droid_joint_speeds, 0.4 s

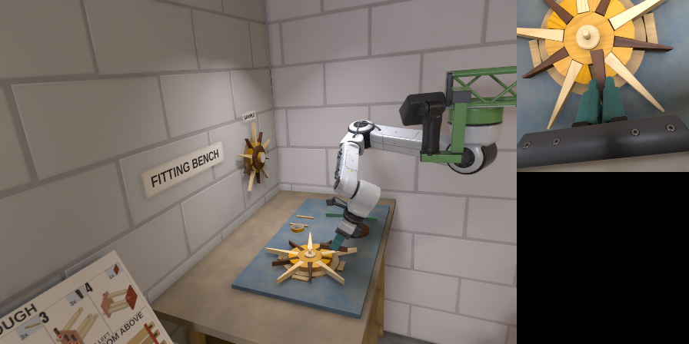R joints 25 97 -107 124 -121 79 106, 716 172 92, 46 -1 -89, 0 -100 1, 9. Torso joints 447. Base. Camera 441 1172 679, 46 -84 -28, -89 -46 -9

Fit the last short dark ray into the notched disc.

[-0.10, -0.12, -0.09, -0.03, -0.14, 0.03, 0.09, 1.00, 0.000, 0.000, 0.000, 0.000]
